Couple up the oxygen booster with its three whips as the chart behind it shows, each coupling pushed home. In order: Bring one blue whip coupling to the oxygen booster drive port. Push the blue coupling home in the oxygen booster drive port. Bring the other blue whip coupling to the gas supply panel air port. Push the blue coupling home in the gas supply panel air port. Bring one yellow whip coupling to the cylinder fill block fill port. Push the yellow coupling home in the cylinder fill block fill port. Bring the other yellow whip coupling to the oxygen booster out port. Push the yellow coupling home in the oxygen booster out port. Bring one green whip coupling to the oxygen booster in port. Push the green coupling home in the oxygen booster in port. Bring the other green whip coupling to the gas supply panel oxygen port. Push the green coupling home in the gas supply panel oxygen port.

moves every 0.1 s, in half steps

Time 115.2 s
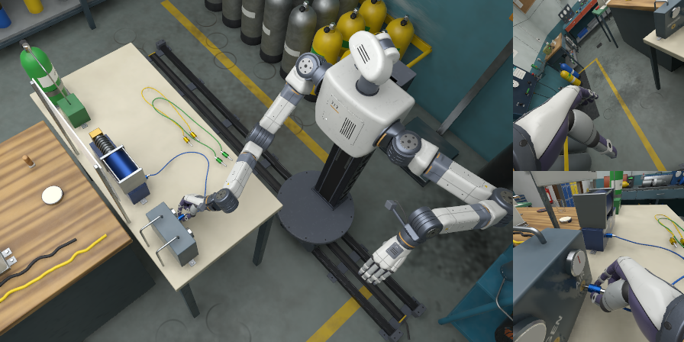C562 R446880390452577458434500575003t514534624i515561626m507545562r490543556l478542551e519853466 L609815332500600500575500567096t515512623i521394624m504394625r487393622l472396602e704787370

R487502486t506532485i507467483
R493500490t506535482i508464480
Rt507538479i509460476
R492502491
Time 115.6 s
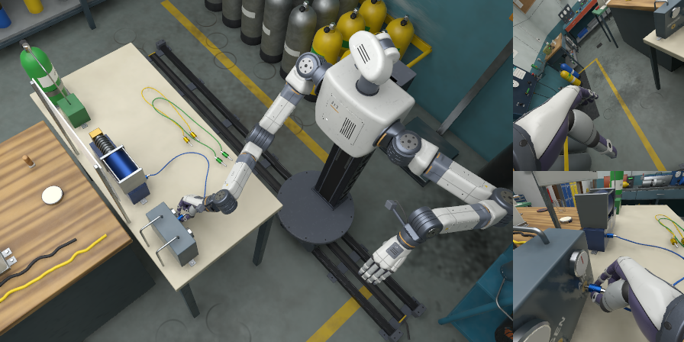C562 R445880389452577458434500575002t514536623i515561626m507545562r490543556l478542551e519852465 L609815332500600500575500567096t515512623i521394624m504394625r487393622l472396602e704787370

hold
Rt507537480
hold
Rt505528487i506467484
R497502497t502510497i502488497
R498500499t500499500i500501500
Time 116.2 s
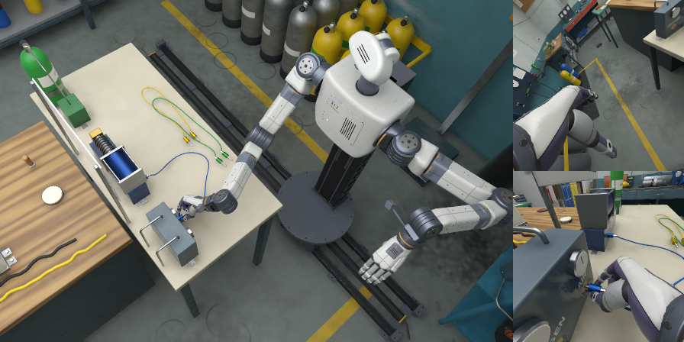C562 R445880389451577458434500575003t514535623i516562626m507545562r490543556l478542551e519852465 L609815332500600500575500567096t515512623i521394624m504394625r487393622l472396602e704787370

R498500499t499497500i499503500
Rt500496500i500505500
hold
Rt500497500m500500501
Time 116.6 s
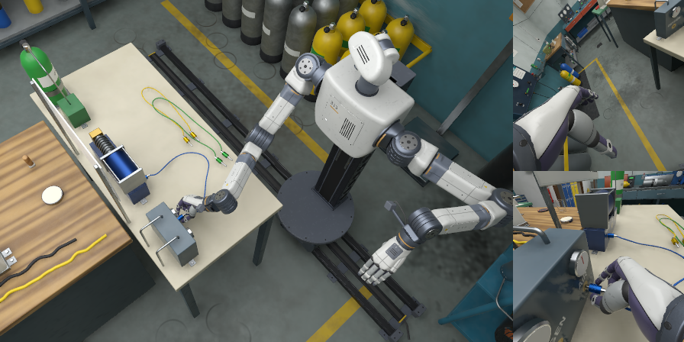C562 R445880389452576457434500575010t514531624i515567626m507545562r490543556l478542551e519852465 L609815332500600500575500567096t515512623i521394624m504394625r487393622l472396602e704787370

Rt501497500i500499499m500499505r500499502l500500503
Rm500498507r500498506l500499504
R506502508t501498501m500498508r500498504l501498506
R512502516m500500506r500498507l501499503e498512520
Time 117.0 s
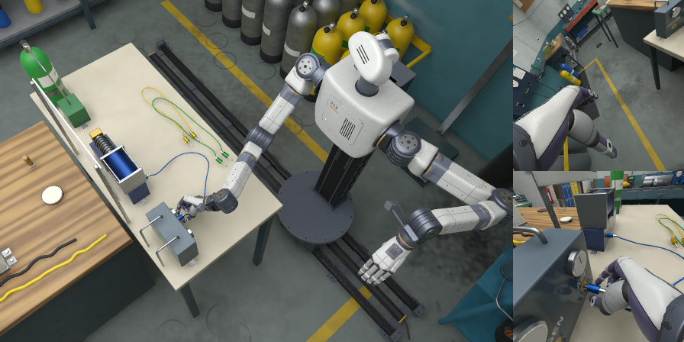C562 R446880390452577458434500575011t515528624i515566625m507542570r490541560l478540556e519853466 L608815332500600500575500567096t515512623i521394624m504394625r487393622l472396602e704787370

R513502518m499501504
R512500516m499500502r500499505l500500502
R508502509m500500502
hold
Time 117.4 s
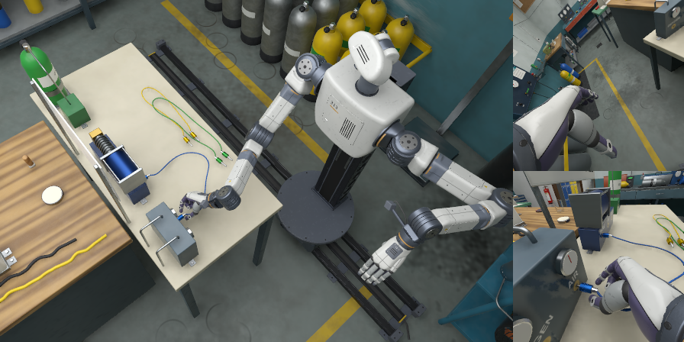C562 R448880392452576457434500575011t515528624i515566625m507543574r490540566l478540558e519855470 L608815332500600500575500567096t515512623i521394624m504394625r487393622l472396602e704787370

Rm500501501
Rt500505500i500496500l501499502
hold
Rt500505500
Rt500505500i500496500
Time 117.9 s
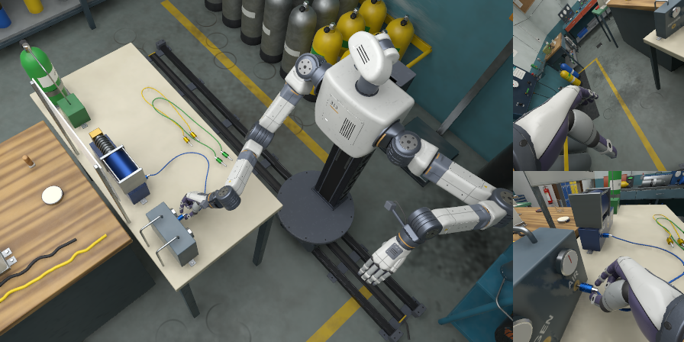C562 R448880392452576458434500575005t515532624i516562625m506544574r490540566l479539560e519855470 L608815332500600500575500567096t515512623i521394624m504394625r487393622l472396602e704787370

Rt500504500i500496500
Rt500501500i500496500
Rt500499499i500496500
R499500502i500496500
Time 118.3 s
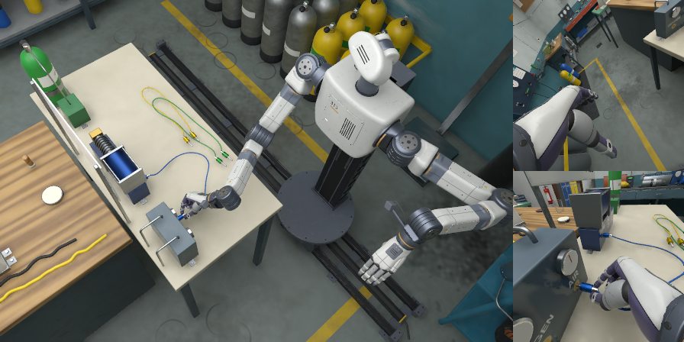C562 R448880392452576457434500575002t515534625i516558625m506544574r490540566l479539560e519855470 L609815332500600500575500567096t515512623i521394624m504394625r487393622l472396602e704787370

Rt500499500i500496500
Ri500495500
Rt500503500i500497499
Rt501511497i502490496m500500498r500501498l500500498
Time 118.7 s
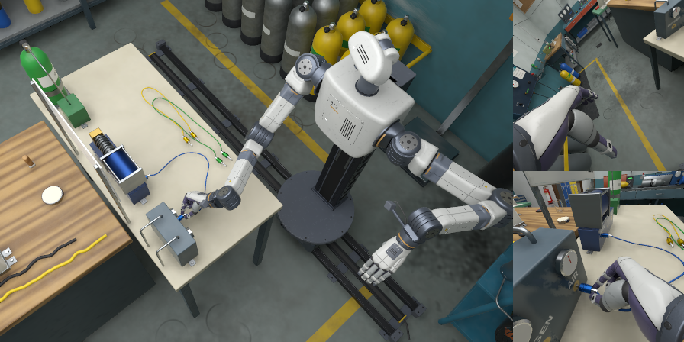C562 R448880393452576458434500575002t515532625i516555626m506544574r490540566l479539560e519855470 L608815332500600500575500567096t515512623i521394624m504394625r487393622l472396602e704787370

Rt502518493i503484492m500500497r500500497
Rt502520493i503481492m500500497l501500497
R497500495m500500497r500500497l501500497
R495498490t502519494i502481492m500500497r500500497
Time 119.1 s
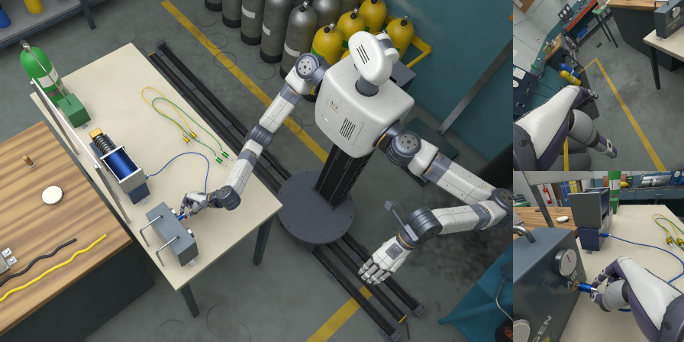C562 R448881393452577458434500576000t517534624i523553625m506544571r491540563l479539557e520855470 L609815332500600500575500567096t515512623i521394624m504394625r487393622l472396602e704787370

R488496478t500522492i497480491m500500497l500500498
R481498472m500500497r500500497l500500498
R479500471m500500497l500500498
R475502470i503479490m500500497r499500497l500500498
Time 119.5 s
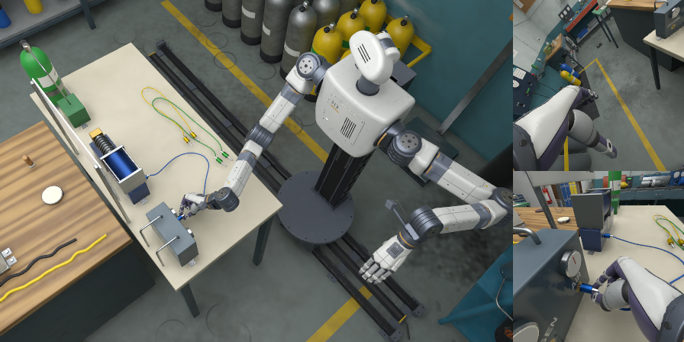C562 R446880391451577458435500576000t513535624i517554626m506544567r491540560l479539554e519853467 L609815332500600500575500567096t515512623i521394624m504394625r487393622l472396602e704787370

R480502476
Rm500500497r499501498l500501498
R487502486
R493502494
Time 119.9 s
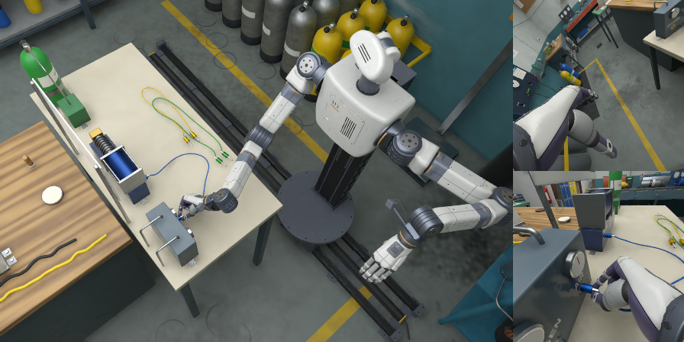C562 R446880390451577459435500576000t513535624i517554625m506544564r490540557l479540552e519852466 L609814333500600500575500567096t515512623i521394624m504394625r487393622l472396602e704787370

R499502498
R498500499m500501499r500502499l500501499
R498500499500498500500
hold
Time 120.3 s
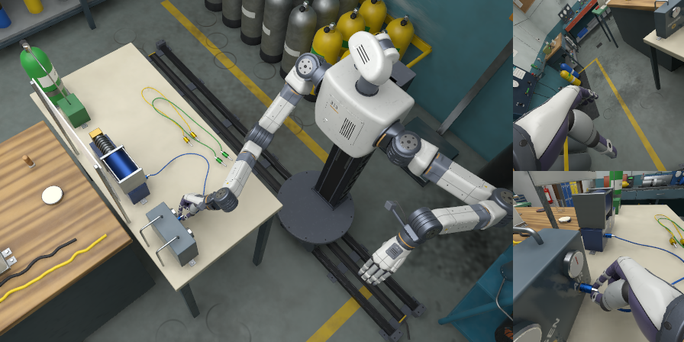C562 R446880391452577458434500575000t514535624i517554625m506545562r490542556l478541551e519853468 L609815332500600500574500567096t515512623i521394624m504394625r487393622l472396602e704787370

hold
Rr500501500
Rt502516495i501485494m500500502r500500501l500499501
Rt501505498i499499498m500499507r500499504l501499503
Rt501497500i499508500m500500507r500499506l501498507
Rt501496500i499509500m500499509r500499505l501499505
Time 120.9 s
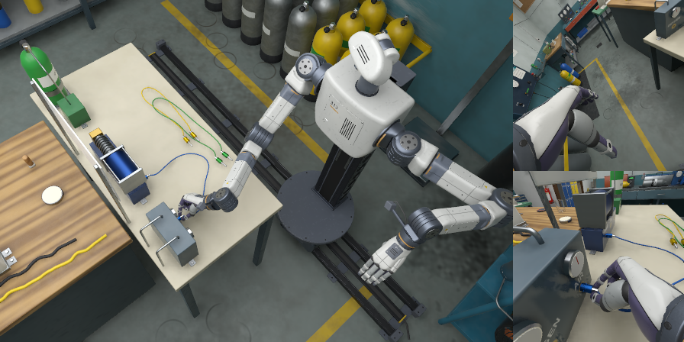C562 R446880390452577458434500575003t514533624i516558625m506544569r490541561l479539556e519853468 L609815332500600500575500567096t515512623i521394624m504394625r487393622l472396602e704787370

R500500500t501496500i499509500
Ri500504500m500499504r500500502l500500502
Rt500499500i500501500r500500502
Rt500495500i499505500r500500502l500500502
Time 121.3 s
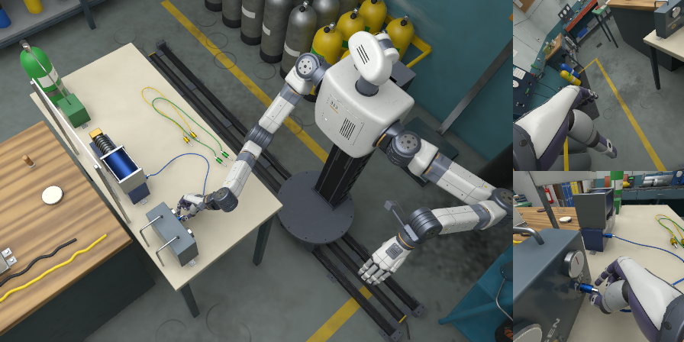C562 R446880390452577458434500575008t515530624i516563625m506543574r490541564l479539558e519853468 L608815332500600500575500567096t515512623i521394624m504394625r487393622l472396602e704787370

R502498501r500500502
R503492503
R507482506500496500500r500499501
R508472509500490500500r500499501
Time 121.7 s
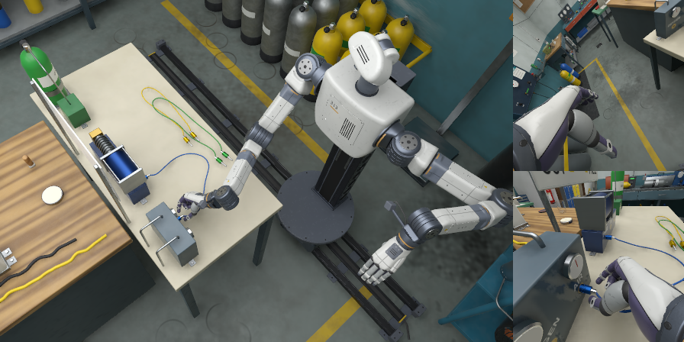C562 R447877391453577456432500573015t515526624i515568625m506543574r490541566l479539559e519854469 L608815332500600500575500567096t515512623i521394624m504394625r487393622l472396602e704787370

R511462513500486500500
R511460513500484500500e486510535
R509468511500484500500
R507480506500488500500
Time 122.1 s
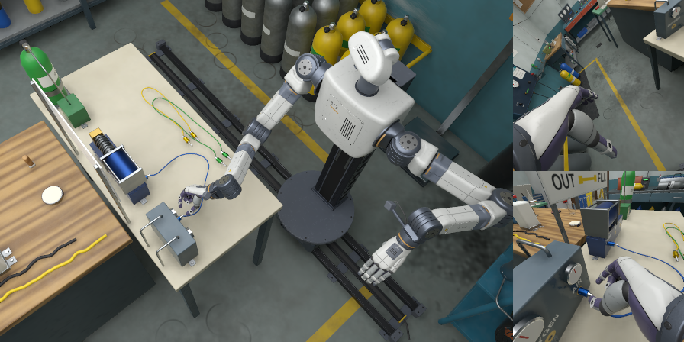C562 R449870394458577451424500565015t515526624i515568625m506543574r490540566l479539559e516856475 L608815332500600500575500567096t515512623i521394624m504394625r487393622l472396602e704787370

R503490503
hold
hold
hold
hold
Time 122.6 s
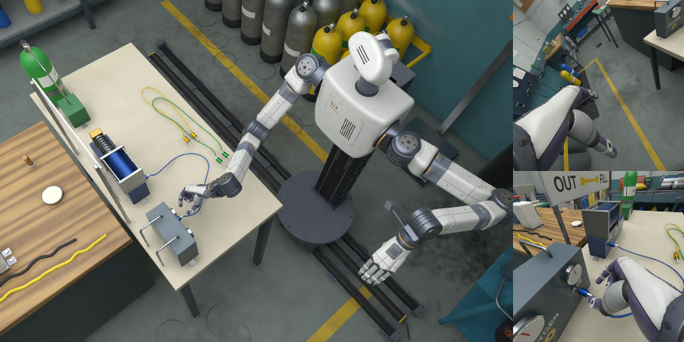C562 R450869394459577451423500564015t515526624i515568625m506543574r490540566l479539559e516856477 L609815332500600500575500567096t515512623i521394624m504394625r487393622l472396602e704787370

B500495500
B500486500
B500477500
B500468500
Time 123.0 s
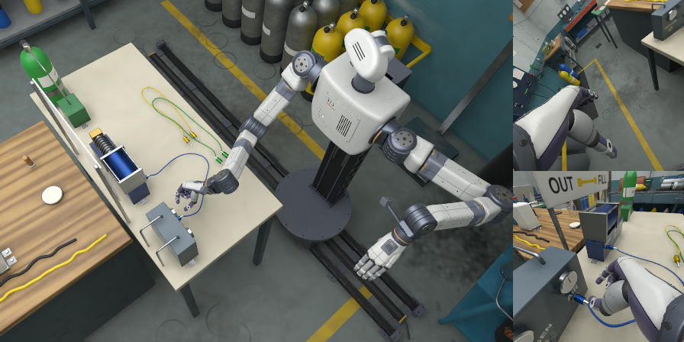C562 R445869399458577451423500564015t515526624i515568625m506543574r490540566l479539559e512856481 L604815336500600500575500567096t515512623i521394624m504394625r487393622l472396602e700787374

B500459500
B500451500
B500446500
B499441500
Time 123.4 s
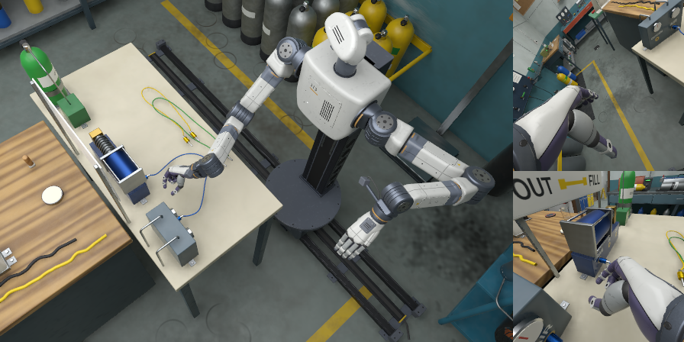C562 R430869416458577451424500564015t515526624i515568625m506543574r490540566l479539559e499856496 L589815353500600500575500567096t515512623i521394624m504394625r487393622l472396602e687787389

B499436500
B500434500
B500432499
B500433499
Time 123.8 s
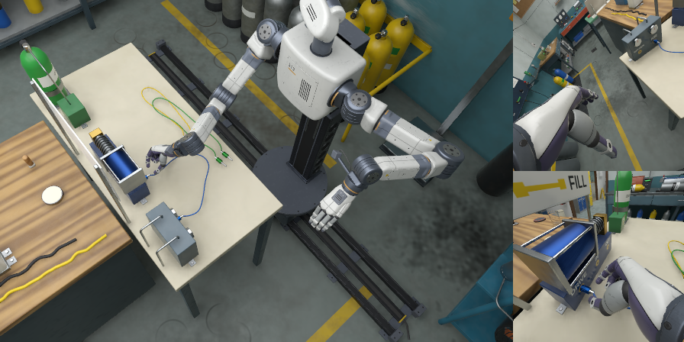C562 R410869438458577451424500565015t515526624i515568625m506543574r490540566l479539559e480856518 L569815376500600500575500567096t515512623i521394624m504394625r487393622l472396602e667787411

B499434500
B499437500
B500441500
B500446500
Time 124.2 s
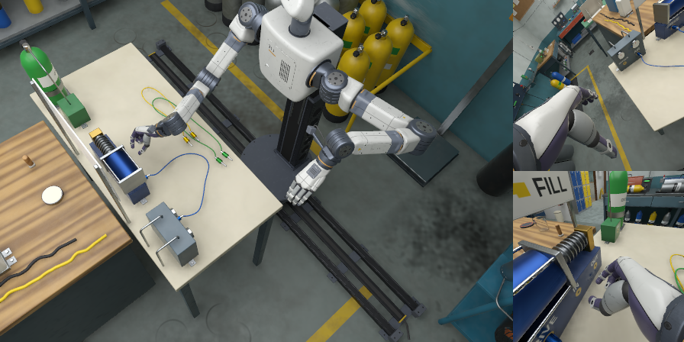C562 R392869459459577451424500564015t515526624i515568625m506543574r490540566l479539559e461856539 L551815397500600500575500567096t515512623i521394624m504394625r487393622l472396602e649787432

B500454500
B500462500
B500469500
B500478500
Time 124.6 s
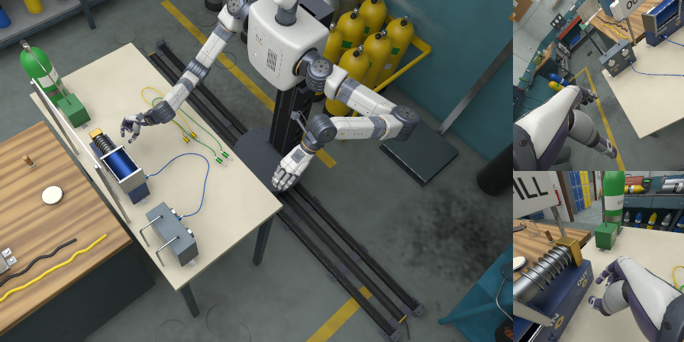C562 R382869471459577451424500564015t515526624i515568625m506543574r490540566l479539559e449856552 L540815409500600500575500567096t515512623i521394624m504394625r487393622l472396602e637787445

B499488500
hold
hold
hold
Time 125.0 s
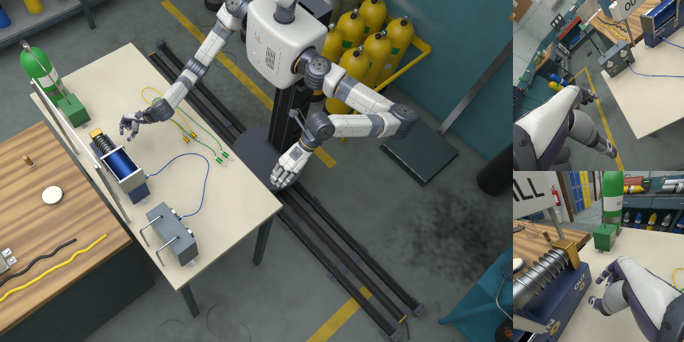C562 R381869472459577451424500564015t515526624i515568625m506543574r490540566l479539559e447856555 L540815410500600500575500567096t515512623i521394624m504394625r487393622l472396602e635787448

hold
hold
hold
hold
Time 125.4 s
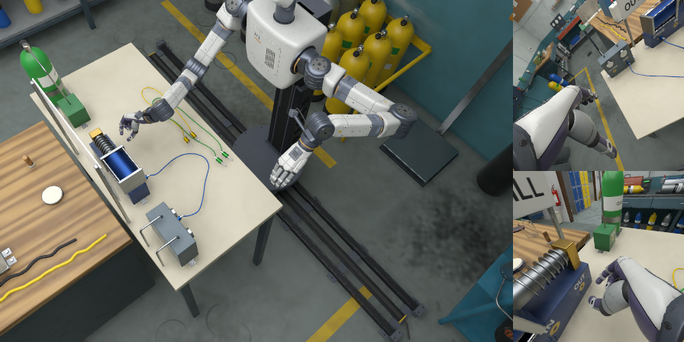C562 R381869472459577451424500565015t515526624i515568625m506543574r490540566l479539559e447856555 L539815410500600500575500567096t515512623i521394624m504394625r487393622l472396602e635787448

hold
hold
hold
R503500503500496500500
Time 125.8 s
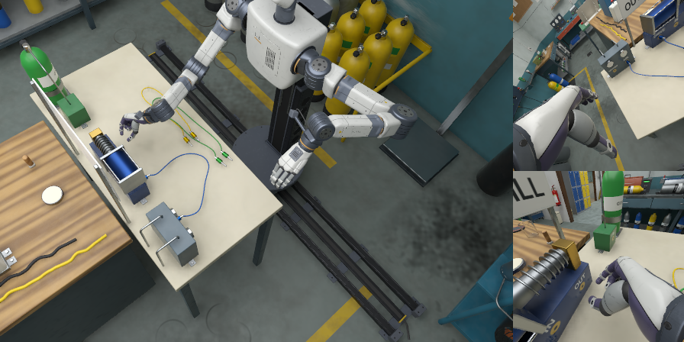C562 R381869472458577451424500564015t515526624i515568625m506543574r490540566l479539559e447856555 L540815410500600500575500567096t515512623i521394624m504394625r487393622l472396602e635787448

R509500505500490500500e489502524
R518502509500484500500
R525502515500476500500
R532502519500468500500
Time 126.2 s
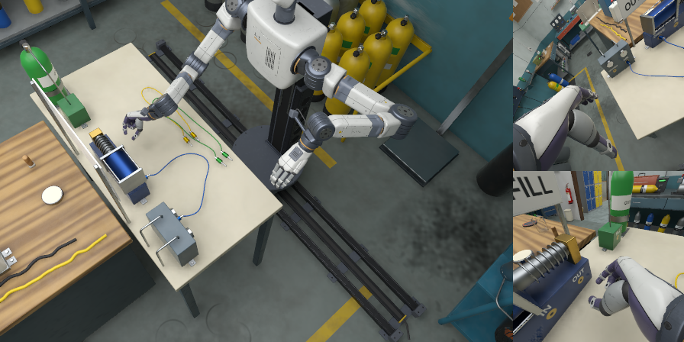C562 R386869474466577445415500552015t515526624i515568625m506543574r490540566l479539559e446858562 L540815410500600500575500567096t515512623i521394624m504394625r487393622l472396602e635787448

R534500520500464500500
R536502519500464500500
R538502519498462499500e491506570
R538502519498462499500e486500571
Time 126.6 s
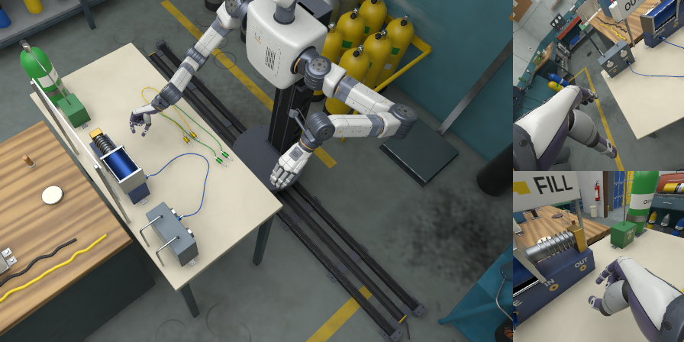C562 R395870478483576438404500526015t515526624i515568625m506543574r490540566l479539559e445861577 L540815410500600500575500567096t515512623i521394624m504394625r487393622l472396602e635787448

R538504521500462500500e489496570
R536502519500462500500e490490564
R536502519501462498500e486486563
R536502519501462498500e484484562
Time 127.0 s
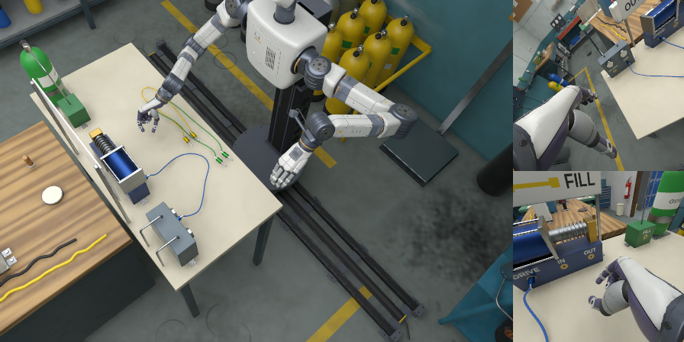C562 R403871482501577436400500498015t515526624i515568625m506543574r490540566l479539559e443859591 L540815410500600500575500567096t515512623i521394624m504394625r487393622l472396602e635787448

R536502519498464499500e486480558
R536502519498462499500
R536502519500462500500
R537502517500462500500
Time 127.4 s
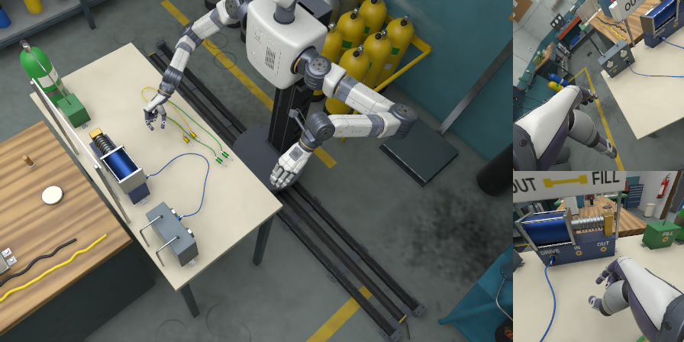C562 R412871486518577439404499471015t515526624i515568625m506543574r490540566l479539559e439854603 L540815410500600500575500567096t515512623i521394624m504394625r487393622l472396602e635787448

R537504517501462498500
R537504517501462498500
R537504517498464499500
R537512517498464499500
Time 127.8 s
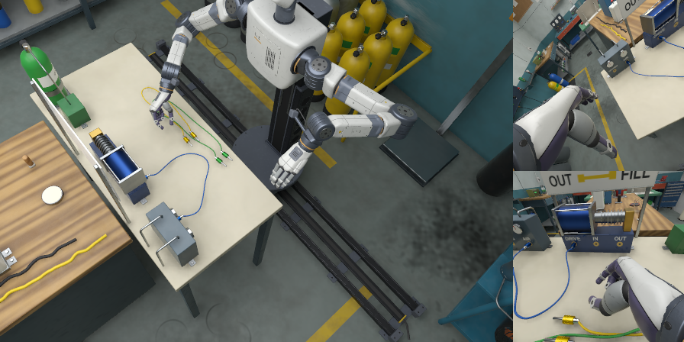C562 R421872490535576446416500445015t515526624i515568625m506543574r490540566l479539559e435847612 L540815410500600500575500567096t515512623i521394624m504394625r487393622l472396602e635787448

R535518516500464500500
R531522515500470500500
R526522511500476500500
R519516507501482498500
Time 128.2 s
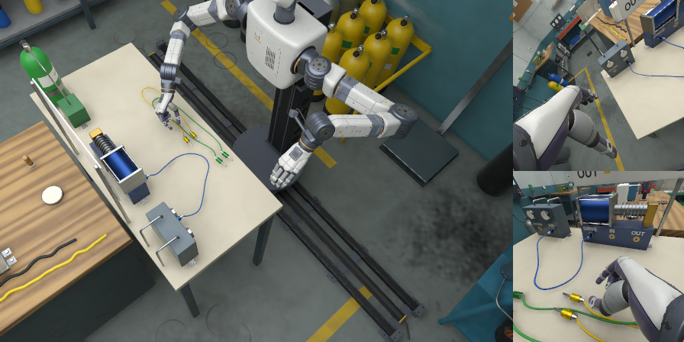C562 R428877494546577455430500429015t515526624i515568625m506543574r490540566l479539559e432842616 L540815410500600500575500567096t515512623i521394624m504394625r487393622l472396602e635787448

R511510505501488498500
R508508502
hold
hold
hold
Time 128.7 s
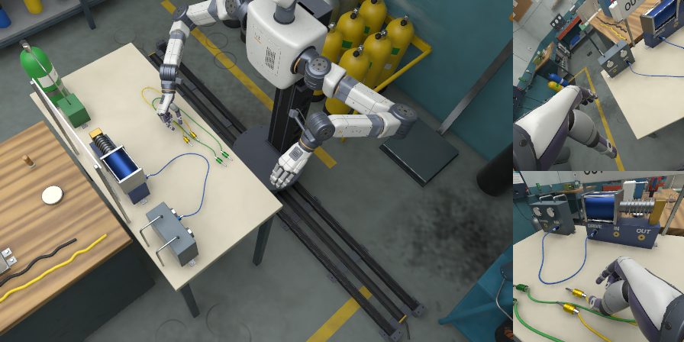C562 R430878494548576457432500426015t515526624i515568625m506543574r490540566l479539559e432841616 L540815410500600500575500567096t515512623i521394624m504394625r487393622l472396602e635787448

R508504494500504500500
R519512485500508500500
R530524473499514502500
R539532465499518502500
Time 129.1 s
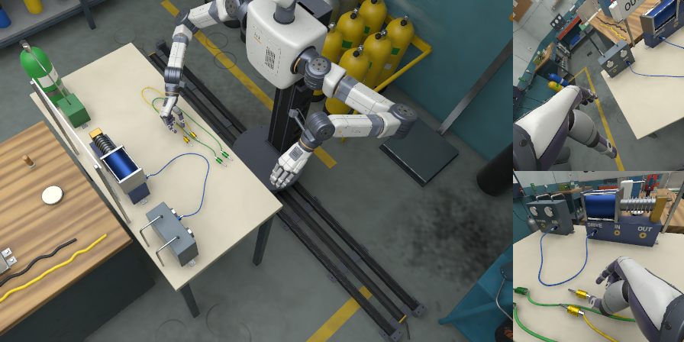C562 R433881491545576454428500430015t515526624i515568625m506543574r490540566l479539559e435847613 L540815410500600500575500567096t515512623i521394624m504394625r487393622l472396602e635787448

R533534472500516500500
R522532481500510500500
R512530489
R506528493500502500500
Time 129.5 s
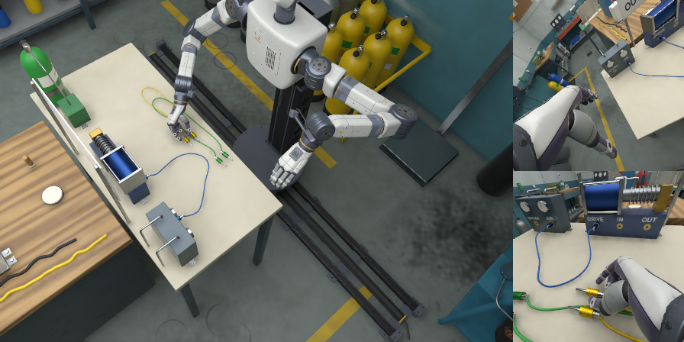C562 R438888486541576450423500436015t515526624i515568625m506543574r490540566l479539559e443856609 L540815410500600500575500567096t515512623i521394624m504394625r487393622l472396602e635787448

R503520497
R502512499
R501506498
R500504500
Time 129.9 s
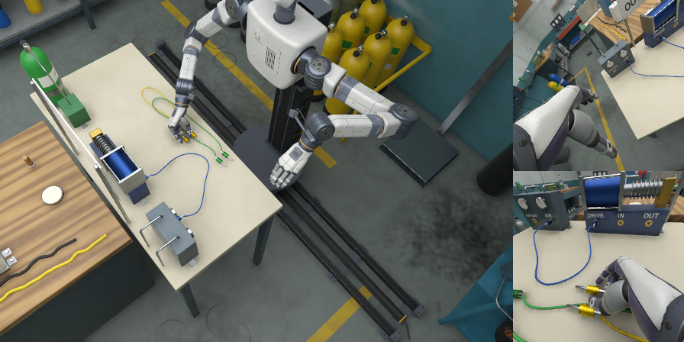C562 R439890485541576450423500437015t516526624i515568625m506543574r490540566l479539559e444857608 L540815410500600500575500567096t515512623i521394624m504394625r487393622l472396602e635787448

Rt500503500i501498500
Rt500508499i501493499m500500498r500500498l500500499
Rt501517496i503484496m500500497r500500497l500500497
Rt502526491i504476491m500500497l501500497
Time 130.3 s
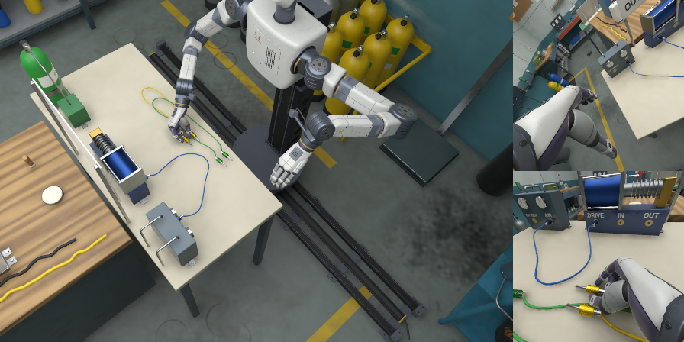C562 R439891485541576450423500437006t517532623i516562624m506543572r490540565l478539558e444857608 L540815410500600500575500567096t515512623i521394624m504394625r487393622l472396602e635787448

Rt501524491i503478491m500500497r500500497
Rt500515495i501486495m500500497r500500497l501501498
Rt499507498i500493498m500500497l501501498
Rm500500497r500500497l500500498
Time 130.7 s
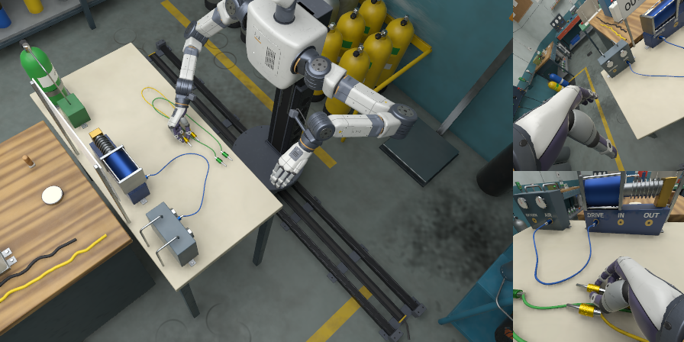C562 R439891485541576450423500437004t517533623i516561624m507544568r490540561l479540555e444857608 L540815410500600500575500567096t515512623i521394624m504394625r487393622l472396602e635787448

Rm500500497l500500498
Rt499509498i501491498m500500497r500501497l500500498
R500500500m500500497l500501498
R500494500502502501500t500511497i502490497r500501498l500501498
R498486501500506500500t500514496i502487496m500501498e500500500
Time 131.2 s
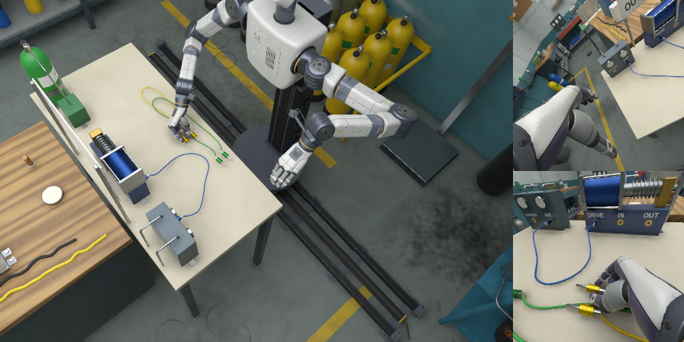C562 R439890485540577450422500437004t516533624i516561624m507544564r490541558l479541552e444857608 L540815410500600500575500567096t515512623i521394624m504394625r487393622l472396602e635787448

R490472506500514500500t500509497i501491497r499501498l500501499e503502505
R478460512500520500500i501491497
R462454523500526500500r499501499
R443452532500530500500t501511497i502490497r500502499
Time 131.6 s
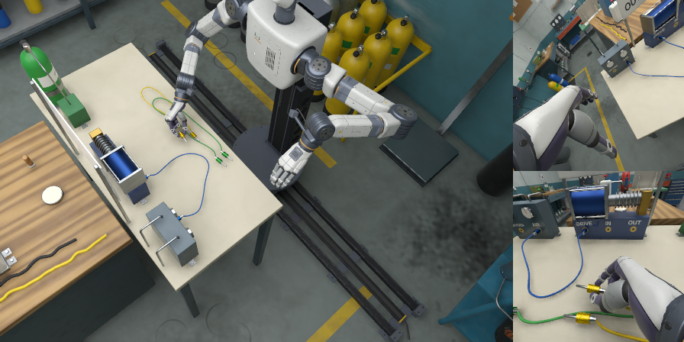C562 R433882488532577445414500449005t516533624i516561624m507545563r490542556l478542551e446857610 L540815410500600500575500567096t515512623i521394624m504394625r487393622l472396602e635788448

R429454538500534500500
R420458542500536500500
R417466545500536500500t501512496i502488496
R417478543500536500500t500510497i501490497
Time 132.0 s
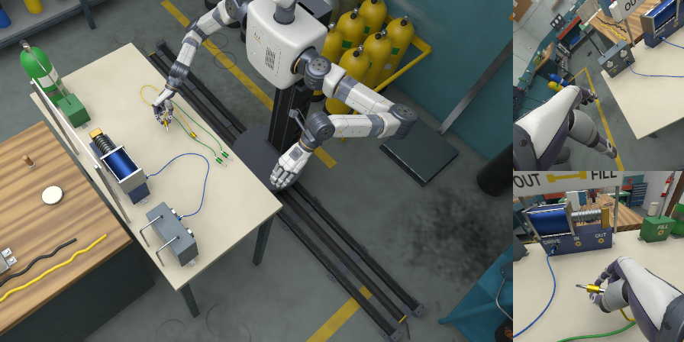C562 R416873497517576438404500474004t516533624i516561624m507545563r490543556l478542551e446856614 L540815410500600500575500567096t515512623i521394624m504394625r487393622l472396602e635788448

R417490543500538500500t501513496i502487496e502496507
R417498543502538501500t501516495i502484495e503500503
R419502544501538502500t501514495i502486495e505504497
R420504542499538502500t501511496i502488496e504508493
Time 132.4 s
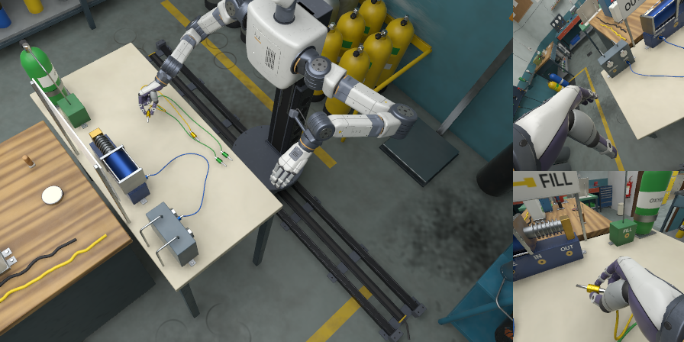C562 R397872506499577436400500502004t516534624i516561625m507545563r490543556l478542551e446856615 L540815410500600500575500567096t515512623i521394624m504394625r487393622l472396602e635787448

R420502540500538500500
R420502542500538500500t500510497i501490497
R420504542500538500500t501513496i502487496
R420504542502538501500t501516495i502485495e493504473
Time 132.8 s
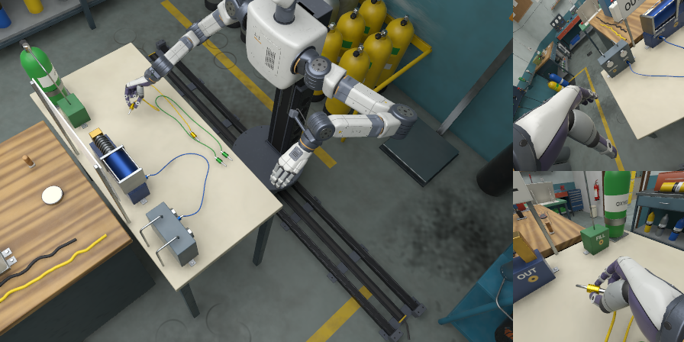C562 R379873516481576438405500530004t516533624i516561625m507545563r490543556l478542551e447858611 L540815410500600500575500567096t515512623i521394624m504394625r487393622l472396602e635788448

R420504540502538501500t501513496i502487496e488502470
R418502539500538500500t501516495i502485494e486502467
R420504540500538500500t501519494i503482493e484500462
R420504540501538502500t502521492i504479491e482498460
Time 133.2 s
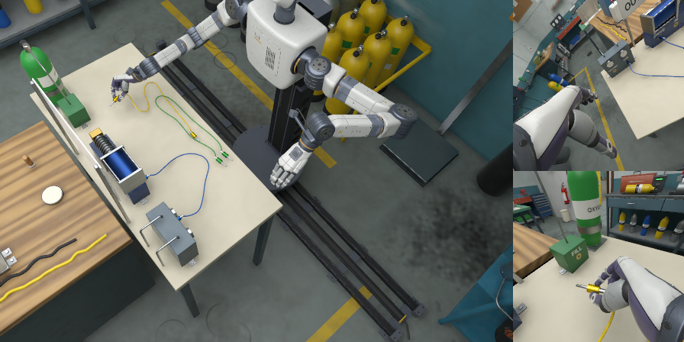C562 R360874525465577446417501556004t516533624i516560625m507545563r490543556l478542551e443858604 L540815410500600500575500567096t515512623i521394624m504394625r487393622l472396602e635787448

R424508534501536502500t502524490i504477490e481496457
R432512526500530500500t502525489i504476489
R446518516500522500500
R459520505500514500500t504524490
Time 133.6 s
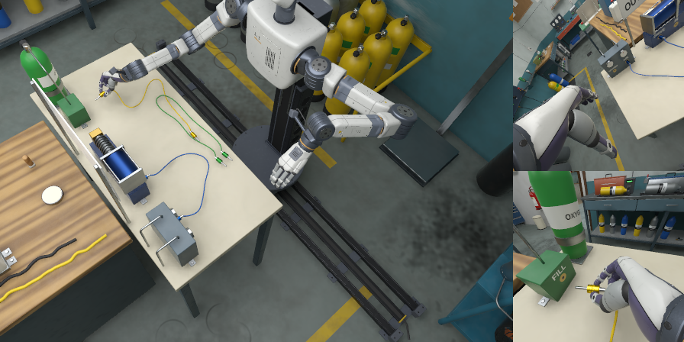C562 R345876531453576456431500573003t515534623i516561625m507545563r490543556l478542551e440857595 L540815410500600500575500567096t515512623i521394624m504394625r487393622l472396602e635787448

R476520497500508500500
R487514494
R495510495t503522491i504479491
Rt502513496i502487496m500501499
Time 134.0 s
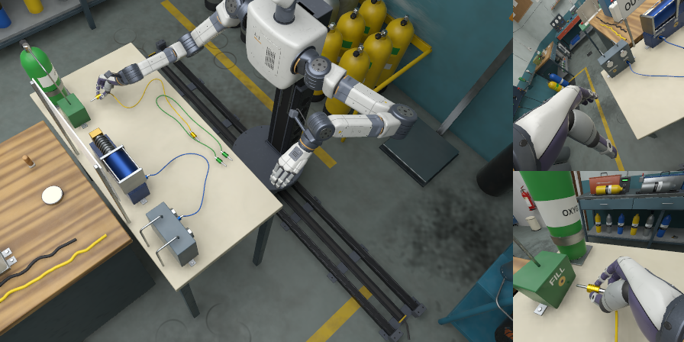C562 R341880530452577457434500575003t516534624i516560624m507545563r490543556l478542551e439856591 L540815410500600500575500567096t515512623i521394624m504394625r487393622l472396602e635788448

R500500500t501510497i501491497
hold
hold
R486500490
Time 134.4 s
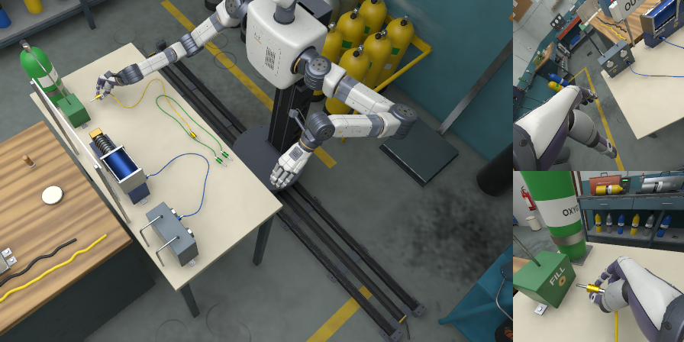C562 R341880530452576457434500575005t517533624i516561625m507546562r490543556l478542551e439856591 L540815410500600500575500567096t515512623i521394624m504394625r487393622l472396602e635788448

R474500480
R474502480
R480502484
R488500490
